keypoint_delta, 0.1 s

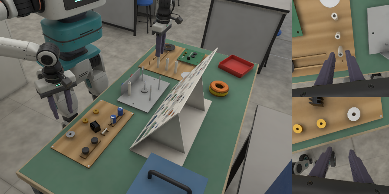R -289 650 647, 0 100 0, -79 0 -61, 45. L 102 596 1050, 0 100 0, -46 0 -89, 28. Base. Camera 686, 3 65 76, 100 -5 0

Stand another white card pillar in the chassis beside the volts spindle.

R500500500 L500500500500501500500501500 B500500500
